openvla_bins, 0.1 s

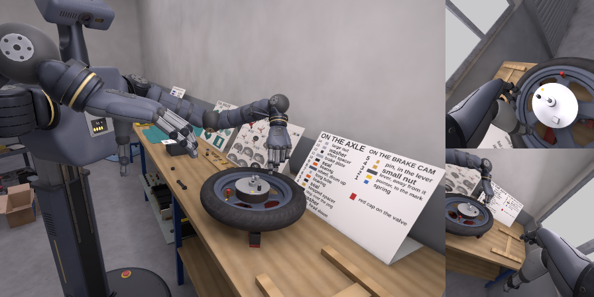R -111 17 411, 23 89 39, 93 -32 18, 96, tips 15 -11 124, 21 103 125, 4 105 126, -13 105 122, -28 103 103. L 167 60 821, -2 94 34, 13 -33 93, 55, tips 14 -2 126, 20 -92 127, 5 -52 105, -10 -41 65, -22 -39 59. Base. Camera 523, 2 -94 -34

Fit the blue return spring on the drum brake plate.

128 128 128 128 128 128 255 128 128 128 128 128 128 128 128 128 128 128 128 128 128 128 128 128 128 128 128 128 189 128 128 128 127 127 128 128 128 126 128 128 128 128 128 128 128 128 128
